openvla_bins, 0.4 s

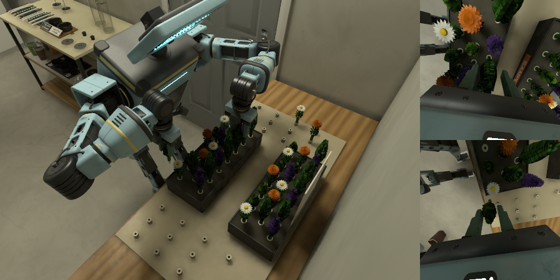R -149 34 971, 0 66 75, 80 45 -40, 32. L 114 -37 1110, 1 66 75, 80 44 -41, 51. Base. Camera 1014, -1 -67 -75

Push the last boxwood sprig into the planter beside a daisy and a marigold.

170 93 178 127 128 128 69 161 64 131 128 128 127 138 128 128 128
